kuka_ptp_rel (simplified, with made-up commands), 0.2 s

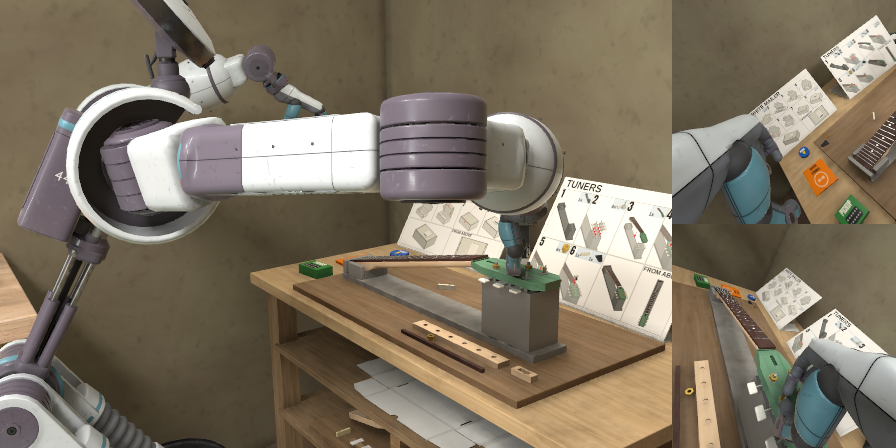R joints 131 60 -112 108 101 -38 -12, 722 -208 168, 3 5 -100, 60 80 6, 0, tips 24 44 133, 27 72 135, 9 54 88. L joints 115 97 -67 121 85 -73 26, 561 517 352, 1 0 -100, -100 0 -1, 42, tips 22 -16 147, 21 -101 148, 9 -55 93. Torso joints 424. Base. Camera -19 -1274 566, 33 92 -23, 94 -35 -4

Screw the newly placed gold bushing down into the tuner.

R: PTP_REL {A1 3.11, A2 0.17, A3 -3.56, A4 3.69, A5 -14.65, A6 0.89, A7 22.19}
R: SET_thumb({thumb_x 0.6, thumb_y 1.5, thumb_z -0.9})
R: SET_index({index_x 0.5, index_y -1.4, index_z 0.0})
R: SET_middle({middle_x 0.0, middle_y 0.0, middle_z -2.7})
L: PTP_REL {A1 0.08, A2 0.00, A3 0.10, A4 0.03, A5 0.05, A6 -0.11, A7 0.02}
